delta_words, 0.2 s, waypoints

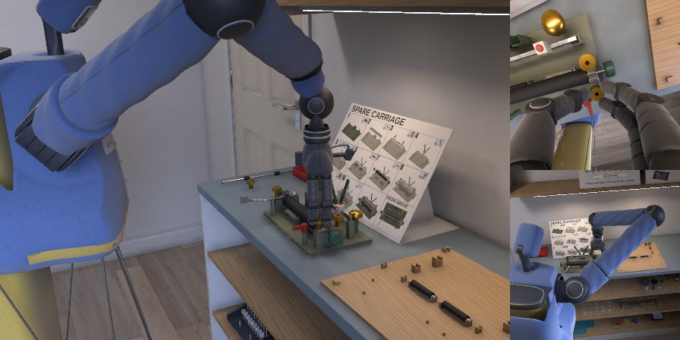R 123 501 1227, 0 100 1, 1 1 -100, 13, tips 0 -19 176, 15 18 177, -15 17 177. Base. Camera 597, -1 30 95, 100 5 0

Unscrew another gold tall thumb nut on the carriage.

R left 1 near 1 ccw 24 tipright 1 close 13t500506498i500495499m500498499 B500500500
